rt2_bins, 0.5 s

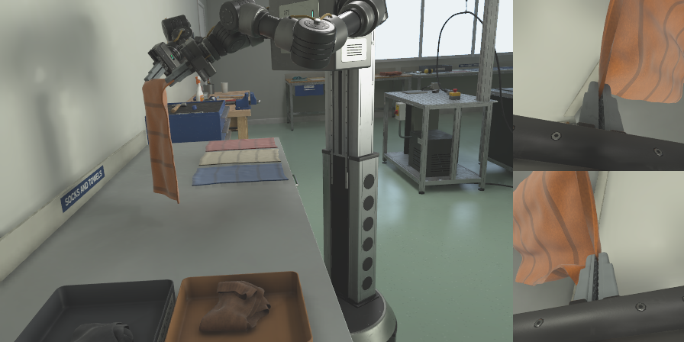R 651 -105 1251, 77 34 -54, 57 0 82, 3. L 652 63 1252, 77 -34 -54, -58 0 -82, 3. Base. Camera 1126 1220 1321, -52 -81 -27, -83 55 -5

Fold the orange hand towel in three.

0 123 132 117 162 162 154 255 123 123 135 121 124 131 254 128 128 128
